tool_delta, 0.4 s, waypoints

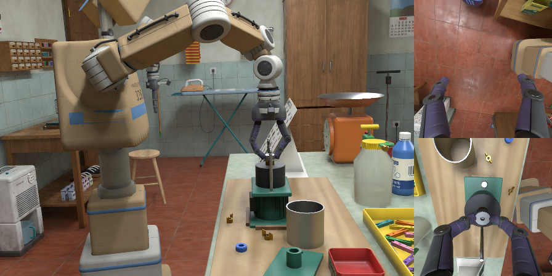R 159 270 1115, 0 100 0, -99 0 11, 21, tips 0 -20 145, 0 18 146. L -270 239 2062, 0 100 0, 15 0 -99, 126, tips 0 75 146, 0 -74 147. Base. Camera 470, -1 19 98, 100 5 0

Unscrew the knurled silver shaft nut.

R499500500500500394485t500507497i500489496 L500500500 B500500500
